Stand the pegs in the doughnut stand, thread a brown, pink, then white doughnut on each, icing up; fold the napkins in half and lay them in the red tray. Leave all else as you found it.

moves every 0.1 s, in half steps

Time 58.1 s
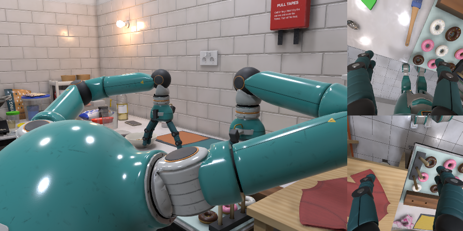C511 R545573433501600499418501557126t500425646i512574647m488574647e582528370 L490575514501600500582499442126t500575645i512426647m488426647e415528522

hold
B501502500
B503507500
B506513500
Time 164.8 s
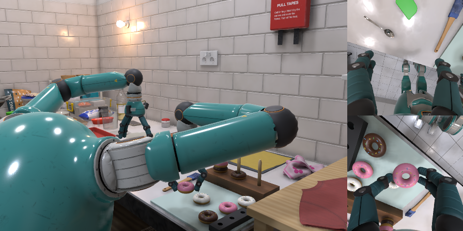C511 R510598475500600500402500521050t500466645i512533647m488534646e557538415 L462575540501600500582499442126t500575645i512426647m488426647e388529548

R554462541500490500500e497488503
R561464544500488500500
R562462548500488500500
R564464549501490498500
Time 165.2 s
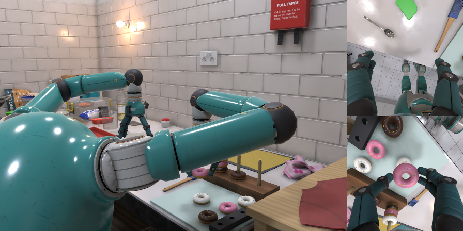C511 R523590484499600500401499513050t500466645i512533647m488533646e556536417 L463575540501600500582499442126t500575645i512426647m488426647e388528548

R564464549501490498500
R564464547501490498500
R562464546501490498500
R562466546501490498500e490488530
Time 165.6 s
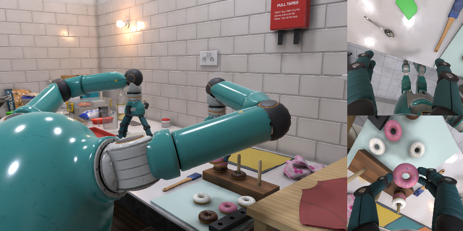C511 R537582494499600500400499505050t500466645i512533647m488533646e555535423 L463575540501600500582500442126t500575645i512426647m488426647e388528548

R561474546501490498500t500503500m500498500
R557484544501492498500
R554494541
R549500537i500497500m500497500
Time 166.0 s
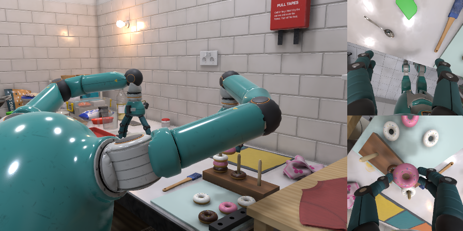C511 R549578504499600500400499500049t500467645i512533647m488533646e552535431 L463575540501600500582500442126t500575645i512426647m488426647e388528548

R542504531
R535506527t500503500
R529506520
R522506516
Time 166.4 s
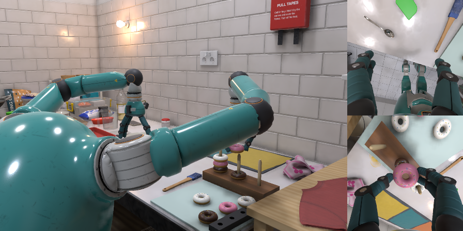C511 R557579510499600500400499500049t500467646i512532647m488533647e550536437 L463575540501600500582500442126t500575645i512426647m488426647e388528548

R515504511
R508502509
R505500504
hold
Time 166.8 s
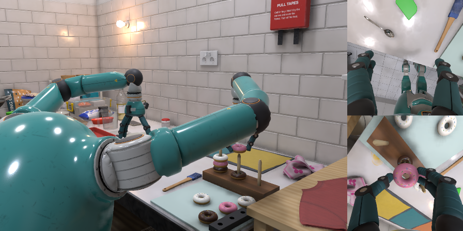C511 R559579512500600500400500500048t500467646i512532647m488533647e549536439 L463575540501600500582499442126t500575645i512426647m488426647e388528548

hold
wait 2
R500502500
R500506500
R500510500
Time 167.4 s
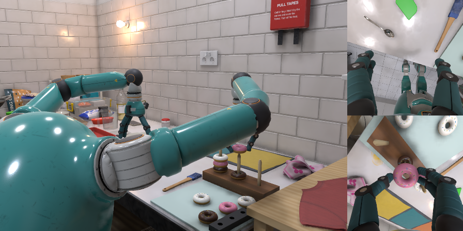C511 R559580511500600500400500500048t500467646i512532647m488532647e549537439 L463575540501600500582499442126t500575645i512426647m488426647e388528548

R500512500
R500514500
R500516500
R500520500
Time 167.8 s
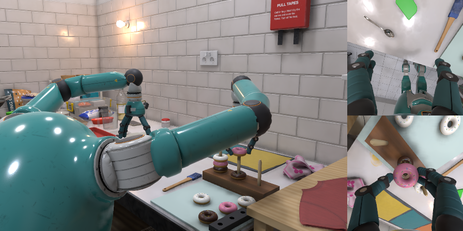C511 R559583512500600500400500500048t500467646i512532647m488532647e550538439 L463575540501600500582499442126t500575645i512426647m488426647e388528548

R500524500t500504499i500497499e503504492
R500528500
R500528500
R502530501
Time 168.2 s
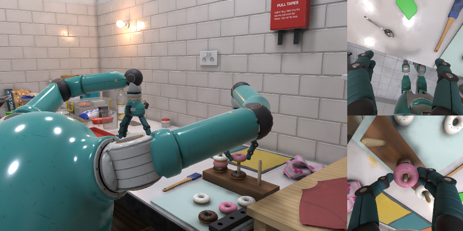C511 R559589512500600500400500500047t500467645i512532646m488532647e550540438 L463575540501600500582499442126t500575645i512426647m488426647e388528548

R500528500
R499526502
R500524500
R500522500
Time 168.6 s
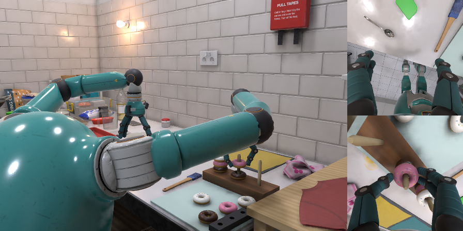C511 R559595512500600500400500500047t500468645i512532646m488532647e551543438 L463575540501600500582499442126t500575645i512426647m488426647e388528548

R500520500
R500516500
R500512500
R500510500
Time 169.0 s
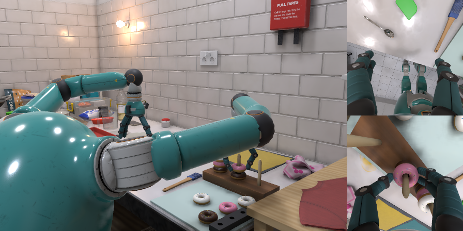C511 R559598512500600500400500500047t500468645i512532646m488532647e551544437 L463575540501600500582499442126t500575645i512426647m488426647e388528548

R500508500
hold
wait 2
Rt500502500i500499500m500498500
Rt500499500i500500501m500499500
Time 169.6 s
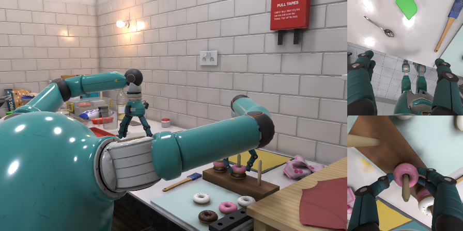C511 R559599512500600500400500500047t500468645i512532646m488533647e551545437 L463575540501600500582499442126t500575645i512426647m488426647e388528548

Rt500498500i500502500m500502500
Rt500497500i500503500m500503500
Rt500496500i500504500m500505500
Rt500492500i500508500m500508500
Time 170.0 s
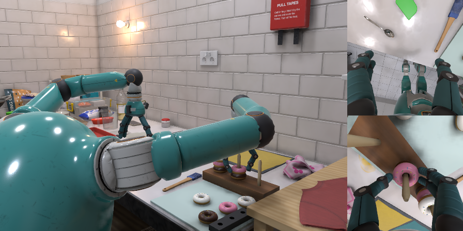C511 R559599512500600500400500500053t500464645i512535647m488535647e551545437 L463575540501600500582499442126t500575645i512426647m488426647e388528548

Rt500491500i500509500m500509500
Rt500493500
Rt500496500
hold
hold
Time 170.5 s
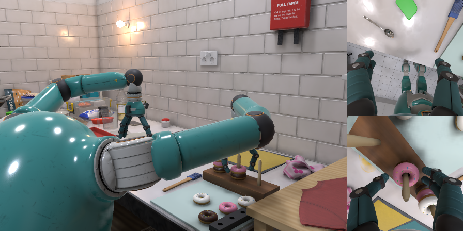C511 R559599512500600500400500500071t500455645i512544647m488544647e551545437 L463575540501600500582499442126t500575645i512426647m488426647e388528548

hold
R500494500
R500486500
R500476500
R500470500
